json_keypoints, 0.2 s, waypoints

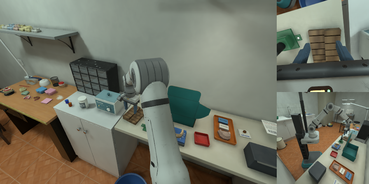R 645 -33 104, 0 0 -100, 78 63 0, 63. Base. Camera 8 122 692, 79 -26 -56, -31 -95 0
{"arm": {"points": [644.9, -33.5, 224.2, 613.2, -59.4, 104.1, 677.6, -7.3, 104.4]}, "base": [0.0, 0.0, 0.000]}

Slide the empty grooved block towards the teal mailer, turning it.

{"arm": {"points": [684.3, -44.4, 207.7, 653.2, -69.1, 87.1, 718.7, -18.4, 88.3]}}
